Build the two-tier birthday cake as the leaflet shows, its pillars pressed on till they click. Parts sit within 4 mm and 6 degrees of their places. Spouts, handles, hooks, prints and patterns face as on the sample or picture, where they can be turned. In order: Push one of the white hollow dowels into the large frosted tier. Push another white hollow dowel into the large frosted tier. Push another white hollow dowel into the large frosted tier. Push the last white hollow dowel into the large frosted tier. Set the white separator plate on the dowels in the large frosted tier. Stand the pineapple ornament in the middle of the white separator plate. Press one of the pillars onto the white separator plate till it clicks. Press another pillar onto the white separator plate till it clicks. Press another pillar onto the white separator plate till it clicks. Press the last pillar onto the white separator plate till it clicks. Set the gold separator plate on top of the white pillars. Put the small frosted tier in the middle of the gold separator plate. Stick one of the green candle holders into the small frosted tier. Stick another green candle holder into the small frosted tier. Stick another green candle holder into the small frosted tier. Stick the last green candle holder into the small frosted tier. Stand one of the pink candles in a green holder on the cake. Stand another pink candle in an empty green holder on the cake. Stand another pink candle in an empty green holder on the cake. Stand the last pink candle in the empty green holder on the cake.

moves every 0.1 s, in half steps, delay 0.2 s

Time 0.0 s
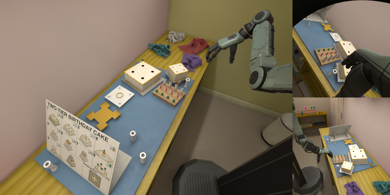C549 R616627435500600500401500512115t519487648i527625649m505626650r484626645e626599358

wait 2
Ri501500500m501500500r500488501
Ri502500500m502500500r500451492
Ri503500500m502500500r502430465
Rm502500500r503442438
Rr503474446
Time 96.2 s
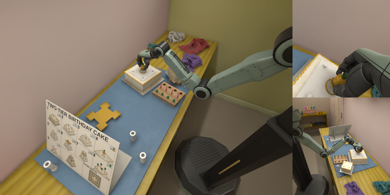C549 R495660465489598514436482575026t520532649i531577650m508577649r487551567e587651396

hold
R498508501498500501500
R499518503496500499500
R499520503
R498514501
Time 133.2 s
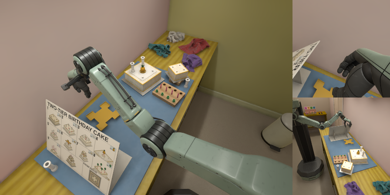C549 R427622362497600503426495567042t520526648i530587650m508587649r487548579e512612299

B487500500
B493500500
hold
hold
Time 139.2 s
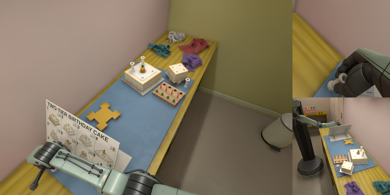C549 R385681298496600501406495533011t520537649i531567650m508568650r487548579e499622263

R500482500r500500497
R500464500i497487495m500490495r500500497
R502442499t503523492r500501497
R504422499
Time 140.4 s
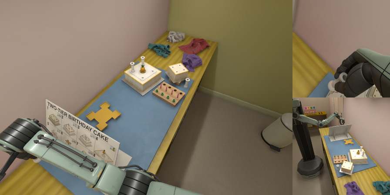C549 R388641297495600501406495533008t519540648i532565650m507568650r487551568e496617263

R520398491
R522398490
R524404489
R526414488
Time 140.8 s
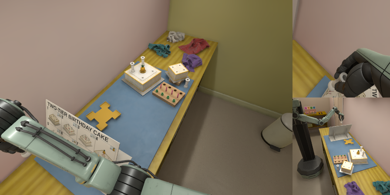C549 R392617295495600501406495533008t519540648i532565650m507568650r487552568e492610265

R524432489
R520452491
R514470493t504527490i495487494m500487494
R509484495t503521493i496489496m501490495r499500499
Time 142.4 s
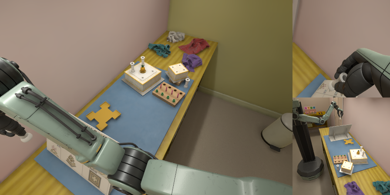C549 R405596302496600501406495533008t519540649i532565650m507569650r486552567e493602274

Rt503528490 B557500500
Rt503529489m499486493 B559500500
Rt504529489i495485494 B559500500
Rt504530488i495485493 B557500500
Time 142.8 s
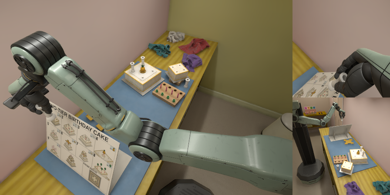C549 R415596320496600501406495533008t519540649i532565650m508569650r486552567e504602294

B554500500
B550500500
B544500500
B536500500
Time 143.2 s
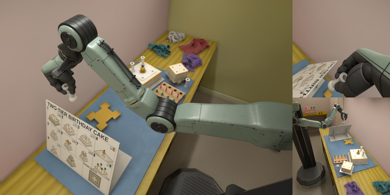C549 R429596345496600501406495533008t519540648i531566650m508569650r486552567e517602316

B527500500
B517500500
B508500500
hold
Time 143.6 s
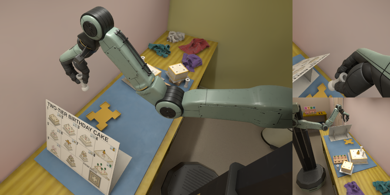C549 R436596357495600501406495533008t519540648i531566650m508569650r486552567e525602331

hold
hold
hold
R508484510500504500500
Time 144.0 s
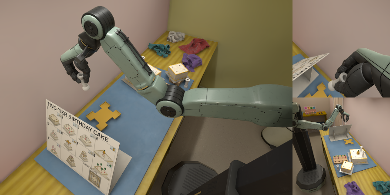C549 R436597358496600501406495533008t519540648i531566650m508569650r486552567e526602332

R516470522500508500500
R531470544500510500500
R546480566500512500500
R556494584500512500500
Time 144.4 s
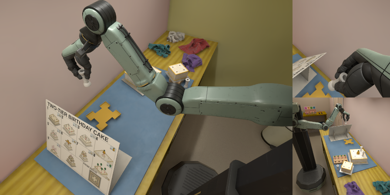C549 R439592362496600501407495536008t519540648i531566650m508569650r486552567e525600333

R561508591500510500500
R560516589500508500500
R559522587499508498500
R561532584499508498500
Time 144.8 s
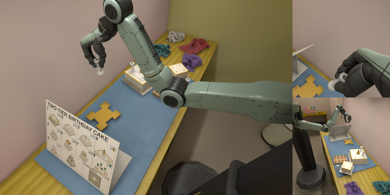C549 R451592380495600502410495544008t519540648i531566650m508569650r486552567e530602343

R559538585500506500500
R556542584500506500500
R556546582502508499500t503529489m499485493
R554552578502508499500
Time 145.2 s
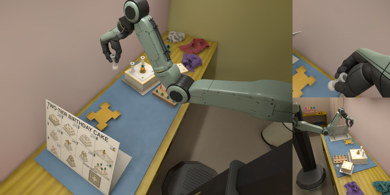C549 R464600399496600502413495549008t519540648i531566650m508569650r486552567e539608354

R553554576500506500500
R553560574500506500500
R550564573500506500500
R547568570500508500500
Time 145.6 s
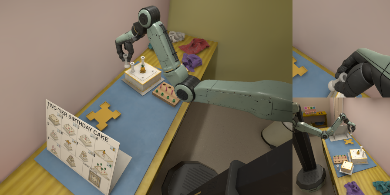C549 R476611417496600502416495553008t519540648i531566650m508569650r486552567e550614361

R546572566502508499500
R544576563502506499500
R541578560500506500500
R537582555500508500500
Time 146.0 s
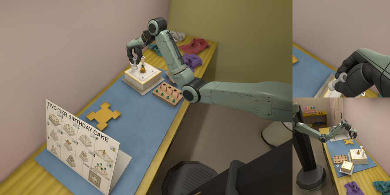C549 R486627432496600502418496558008t519540648i531566650m508569650r486552567e559621365

R532582546503508501500
R525570533503506501500
R516552522502504499500
R509534512500504500500
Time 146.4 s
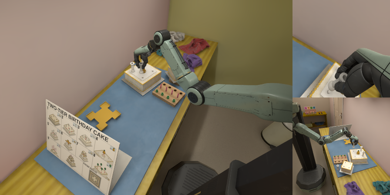C549 R494645444496600502421496562008t519540648i531566650m508569650r486552567e567627366

R505520507
hold
R500500500
hold
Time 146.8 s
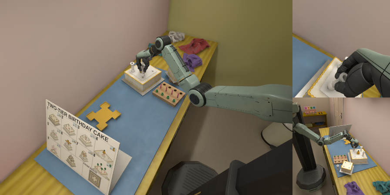C549 R496652446496600502423496563008t519540648i531566650m508569650r486552567e570629365

hold
hold
R497510497504500499500
R494518496505500496500
R494520496
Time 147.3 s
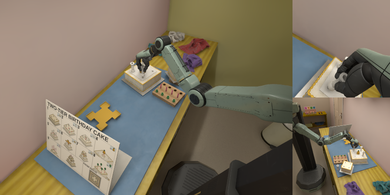C549 R495652447496600503423495563008t519540648i531566650m508569650r486552567e570629365

R497518499
R502522499
R503522501
R500524500
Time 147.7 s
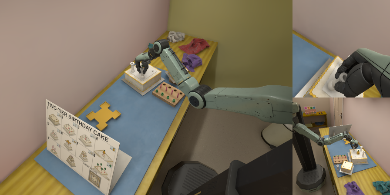C549 R494656446498600504423496563008t519540648i531566650m508569650r486552567e569631363

R500530500
R500534500
R502538499
hold
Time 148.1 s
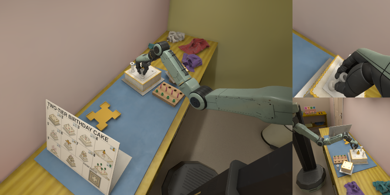C549 R494658446497600505423494563008t519540648i531565650m508569649r486552567e570632363

hold
R500528500
R502518499
R500508500
R500500500
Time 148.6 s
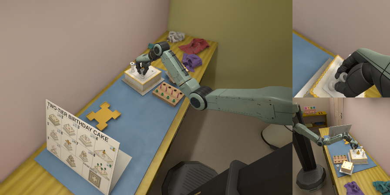C549 R494658446497600506423494563008t519540648i531565650m508569649r486552567e570632363

R502494499500500500500
R500492500
R500492500
hold
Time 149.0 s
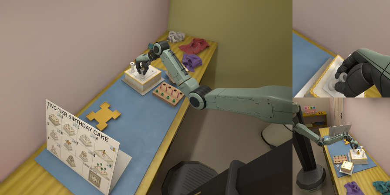C549 R495658446498600505423496563008t519540648i531566650m508569650r486552567e570632363

hold
hold
R500494500
R500490500
hold
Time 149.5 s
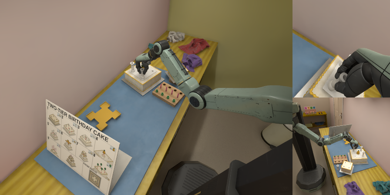C549 R495657446498600505423495563008t519540648i531566650m508569650r486552567e570631363

hold
hold
R501502497t502515495i498492497m500492496
R501506497t501500500i500499500m500499500
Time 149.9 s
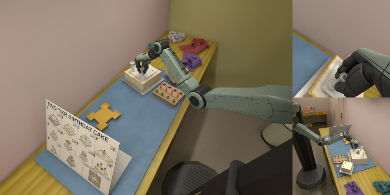C549 R495656446498600504423496563008t519540648i531566650m508569650r486552567e570631363

R499510498t500499500i500501500m500501500
R500510500
Rt500500499i499501500m500501500
R502500499i500501500m500501500
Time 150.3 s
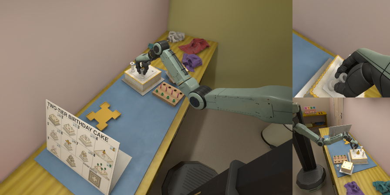C549 R494658446498600505423495563012t519538649i531567650m508571650r486552567e570632363

Rt500496500i500505500m500505500r500500501
R500494500t501492500i500510499m500509499r500498505
R500478500t501490500i500516499m500512499r501496508
R500462500t500490500i500514500m500510500r501497508
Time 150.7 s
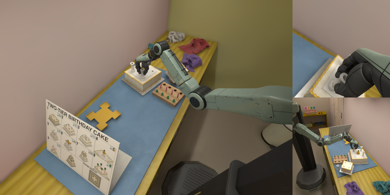C549 R495658446498600505423495563018t519535648i531570650m508574650r486552567e570632363

R500458500t500494500m500507500r500499507
R503460501t500498500r500500505
R507472502500502500500
R516480503498506501500
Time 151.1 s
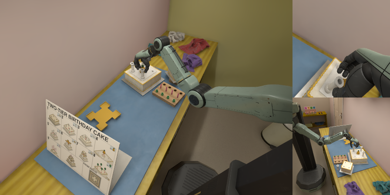C549 R495650446498600505423495563042t519525648i531586650m508586650r486548578e569630364

R534482505496512501500
R553480506496520501500
R570482504496528501500
R581486500496532501500
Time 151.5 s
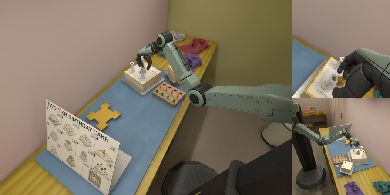C549 R500645447497600504427495569043t519525648i531586650m508587650r487548579e570629365

R583494495496534501500
R582502491496536501500
R580510492498536501500
R578514491498536501500
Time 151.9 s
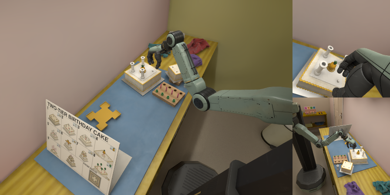C549 R517643447496600502447496585043t519525648i531586650m508587650r487548579e576635363

R577518489497536499500
R577520489499536498500
R575524490499536498500
R575526490499536498500
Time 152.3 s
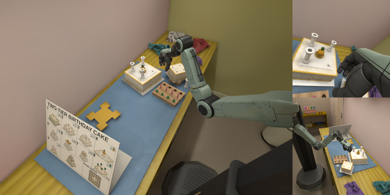C549 R535646445495600503472496596043t519525648i531586650m508587650r487548579e583643358

R574528492499536498500
R570528494499536498500
R566530495499536498500
R563532498499536498500
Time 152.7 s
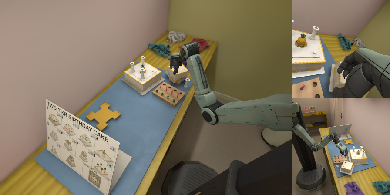C549 R551651443496600504499496600043t519525648i531586650m508587650r487548579e588649352

R560532501499536496500
R556534503499536496500
R553534504501536496500
R549534506501536496500
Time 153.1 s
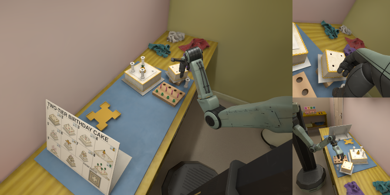C549 R565658443498600504527497596043t519525648i531586650m508587650r487548579e592653348

R541534508499536498500
R536532510499532498500
R528526511499526496500
R518520508499520498500
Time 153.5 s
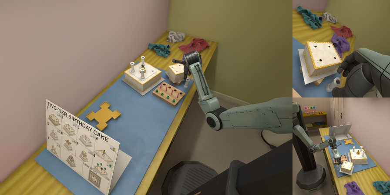C549 R575666444500600504552496585043t519525648i531586650m508587650r487548579e594654346

R509512507499514498500
R504508505
R501504502502502499500
hold
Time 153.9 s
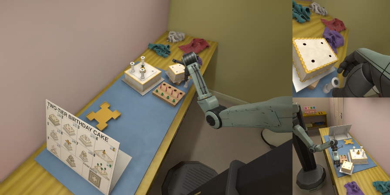C549 R579670446502600503563496578043t519525648i531586650m508587650r487548579e594653348

R499498498500500500500
hold
R500502500
R500516500
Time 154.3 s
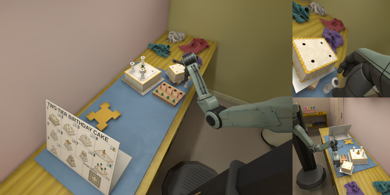C549 R579670446502600504563496577043t519525648i531586650m508587650r487548579e594653348

R502530499
R502540499
R500544500
R500534500
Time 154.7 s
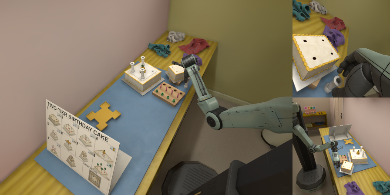C549 R579675446503600503563496577043t519525648i531586650m508587650r487548579e594653347

R500520500500500500500
R500510500
R500502500
hold
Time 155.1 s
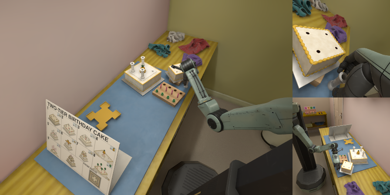C549 R579681446503600503563496577043t519525648i531586650m508587650r487548579e595655345

hold
Rt500501500i500499500m501499500
Rt500505500i500496500m501496500
hold
Ri500496500m500495500
Rt500503500i500496500m500495500
Ri500496500m500495500
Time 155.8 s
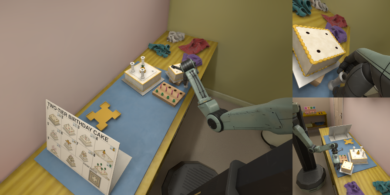C549 R579681446503600503563496577036t519529648i531583650m509584650r487548579e595655345

Rt500503500i500495500m500495500
Ri500495500m500495500
Rt500503500i500495500m500495500
Rt500503500i500495500m500495500
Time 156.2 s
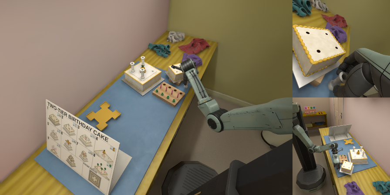C549 R579681446503600503563496577027t519532648i531578650m509578650r487548579e595655345

Rt500503500i500495500m500495500
Rt500503500i500495500m500495500
Rt500504500i500495500m500495500
Rt500504500i500495500m500495500
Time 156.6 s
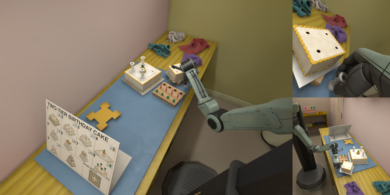C549 R579681446503600503563496577018t520535648i531572650m509572650r487548579e595655345

Rt500505499i499497499m499498499
Rt501516495i498493497m499493496r500500497
Rt503527490i497488494m499489493r500500496
Rt503529489i497486494m499487493
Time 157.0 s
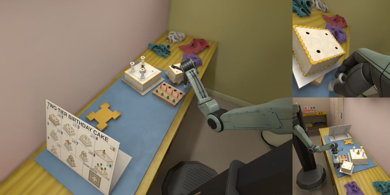C549 R579681446503600503563496577013t520536649i531568650m508568650r487548579e595655345

R500498500i497485494m499486493r500500497
R500488500r500500497
R499476498i498484494r500500497
R494470496498498501500r500501497
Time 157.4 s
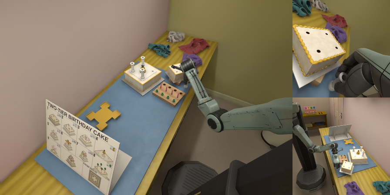C549 R579681446503600503563496577010t520539648i530568650m508568649r487548575e595655345

R486466492497494499500r500501497
R475452490496490499500
R465438487494486500500r500501497
R452428490492482501500
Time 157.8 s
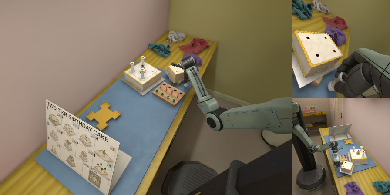C549 R577675445503600502562496579009t520539648i532567650m508568649r487549571e594654346

R441424496492478501500
R431428508492474501500r500502499
R424440519493472498500
R419452528496472499500
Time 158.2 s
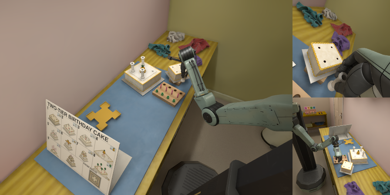C549 R567660443502600498551501586009t520539648i532567650m508568649r487550568e588649352

R414462533498474501500
R411474537501474502500
R410484539503476501500
R411494541503476503500
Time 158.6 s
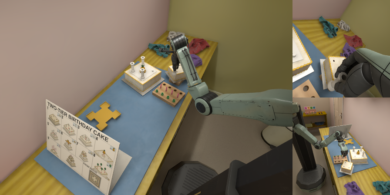C549 R549649448504600495532504595009t520539648i532567650m508568649r486552567e579639361

R411502541506476504500
R414510538508478505500
R423516535509480507500
R440518528508484505500
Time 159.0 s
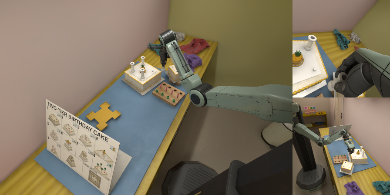C549 R529647457504600497513503599009t520539648i532567650m508568649r486552567e570629366

R459518521508488505500
R475516513
R488510509504496505500
R495504504503498503500t504527490i495484493
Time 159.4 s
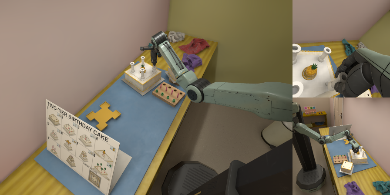C549 R515650464502600502500498600009t520539648i532567650m508568649r486552567e566624368

R501502502
hold
hold
R504512501501500502500
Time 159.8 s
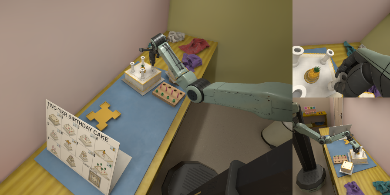C549 R513651465500600504499496600009t520539648i531568650m508567649r486552567e566624367

R505520502503500503500
R505522502
R503520501
R500520500
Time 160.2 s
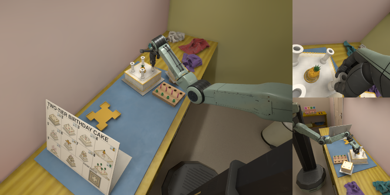C549 R514654465499600505499495600009t520539648i531568650m508567649r486552567e567626367

R500522500
R500524500
R501530497
R502534499
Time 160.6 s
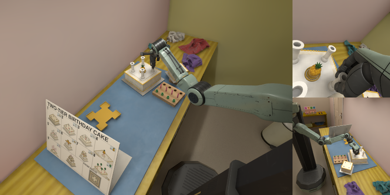C549 R514658466499600506499494600009t520539648i531568650m508567649r486552567e568628366

R500538500t503528490i497485494
R500540500
hold
hold
